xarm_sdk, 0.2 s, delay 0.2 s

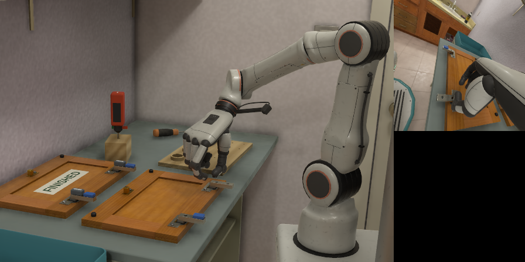R 382 -80 852, 2 8 -100, 59 80 8, 11, tips 24 44 155, 25 90 156, 9 62 105, -14 57 94, -30 55 84. Camera 274 1383 1391, 10 -96 -26, -99 -11 3
arm.set_servo_cartesian([382.2, -79.8, 852.2, 175.5, -1.6, 143.9])
arm.set_gripper_position(66)
arm.move_thumb(24.4, 44.1, 154.5)
arm.move_index(24.6, 90.3, 156.4)
arm.move_middle(8.8, 61.6, 105.1)
arm.move_ring(-14.1, 56.8, 94.3)
arm.move_little(-30.3, 55.4, 84.4)

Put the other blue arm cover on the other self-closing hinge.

arm.set_servo_cartesian([377.0, -184.5, 851.8, 177.5, -1.5, 134.8])
arm.set_gripper_position(68)
arm.move_thumb(24.3, 43.7, 155.3)
arm.move_index(24.5, 89.8, 156.2)
arm.move_middle(8.3, 62.1, 104.8)
arm.move_ring(-14.2, 56.7, 94.2)
arm.move_little(-30.3, 55.9, 84.0)
